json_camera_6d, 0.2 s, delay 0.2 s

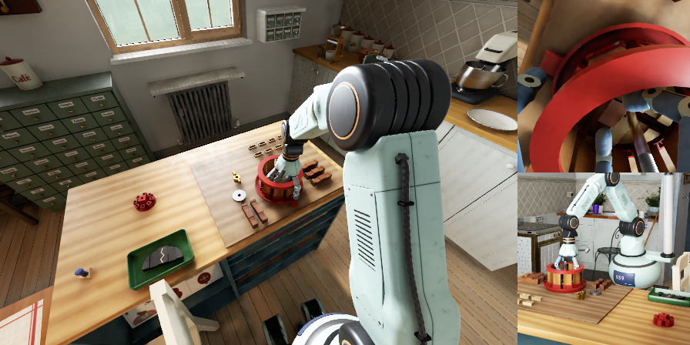R 106 46 769, -2 68 73, -51 -64 58, 70, tips 0 -71 147, 25 15 136, -25 14 136. Base. Camera 664, 0 -68 -73
{"arm": {"position": [0.106, 0.046, 0.769], "rotation": [-0.863, 0.358, -0.358, -0.505, -0.641, 0.578], "gripper": 0.070, "thumb": [0.000, -0.071, 0.147], "index": [0.025, 0.015, 0.136], "middle": [-0.025, 0.014, 0.136]}, "base": [0.000, 0.000, 0.000]}

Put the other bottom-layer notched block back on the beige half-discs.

{"arm": {"position": [0.106, 0.007, 0.727], "rotation": [-0.863, 0.358, -0.357, -0.505, -0.641, 0.577], "gripper": 0.073, "thumb": [0.000, -0.072, 0.147], "index": [0.027, 0.015, 0.137], "middle": [-0.027, 0.015, 0.137]}, "base": [0.000, 0.000, 0.000]}
